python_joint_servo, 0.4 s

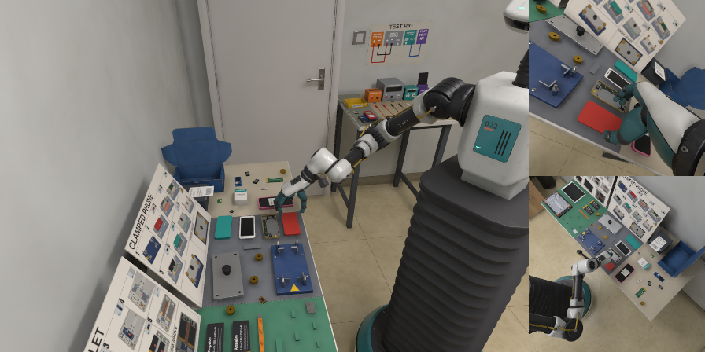R joints -17 47 115 14 -65 55, 391 -444 77, 5 1 -100, 86 -51 4, 63, tips 15 8 124, 24 85 126, 6 86 125, -10 41 66, -21 39 60. Torso joints 440. Base. Camera 979 297 839, -46 -71 -54, -82 57 -4
arm.servo_j([-0.289, 0.818, 2.001, 0.245, -1.129, 0.965])
arm.gripper.move(0.063)
arm.move_thumb(0.015, 0.008, 0.124)
arm.move_index(0.024, 0.085, 0.126)
arm.move_middle(0.006, 0.086, 0.125)
arm.move_ring(-0.010, 0.041, 0.066)
arm.move_little(-0.021, 0.039, 0.060)
torso.move(0.440)
base.move(0.000, 0.000, 0.000)

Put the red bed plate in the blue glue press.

arm.servo_j([-0.272, 0.763, 1.969, 0.208, -1.151, 0.920])
arm.gripper.move(0.064)
arm.move_index(0.024, 0.086, 0.126)
